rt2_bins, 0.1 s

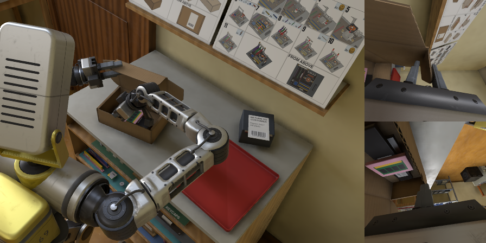R 416 78 89, -4 64 -77, -100 -8 -1, 0. L 510 122 216, 68 -72 13, -20 -1 98, 30. Base. Camera -213 -483 929, 63 29 -72, 49 -87 7

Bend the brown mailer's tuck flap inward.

0 128 128 128 128 128 128 255 129 128 130 126 144 129 186 128 128 128
